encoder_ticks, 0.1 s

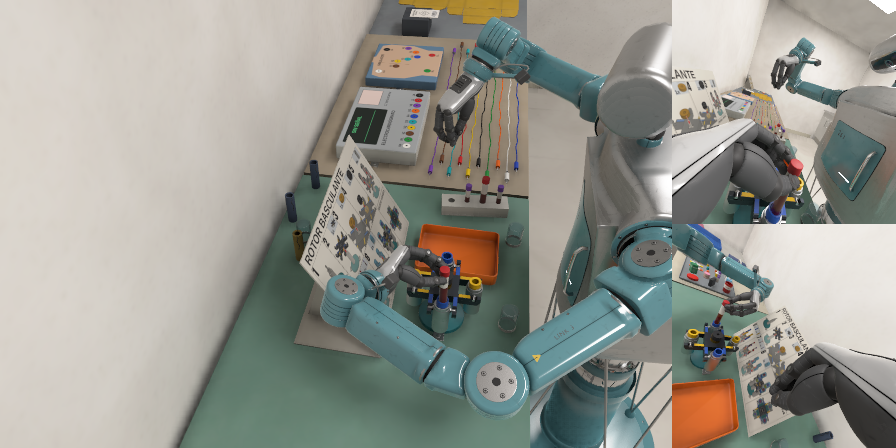R joints 91 50 -48 126 88 -86 32, 424 -139 302, 1 7 -100, 73 68 6, 0, tips 15 42 124, 24 51 126, 6 51 125. L joints 71 42 -57 75 140 -101 -16, 407 177 207, -87 -25 -43, -23 97 -8, 10, tips 15 -33 124, 24 -60 126, 7 -57 125. Torso joints 269. Base. Camera 376 916 1020, 22 -70 -68, -97 -25 -6
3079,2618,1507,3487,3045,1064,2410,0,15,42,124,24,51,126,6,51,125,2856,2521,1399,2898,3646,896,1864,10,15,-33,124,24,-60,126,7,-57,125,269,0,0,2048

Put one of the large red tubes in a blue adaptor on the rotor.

3042,2650,1532,3481,3101,1092,2295,0,15,43,124,24,52,126,6,52,125,2836,2515,1396,2884,3630,896,1838,0,17,-45,121,22,-50,122,7,-57,125,269,0,0,2048
